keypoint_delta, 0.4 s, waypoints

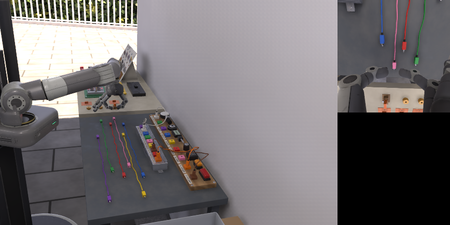R -300 775 1821, 0 100 -1, -96 0 -28, 24, tips 0 -25 158, 30 125 157, 0 22 160, -30 124 157. Base. Camera 863, 2 39 92, 100 -6 0

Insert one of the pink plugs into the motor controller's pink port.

R490535512504500503495500500t500500500i500500500m500500500r500500500 B500500500
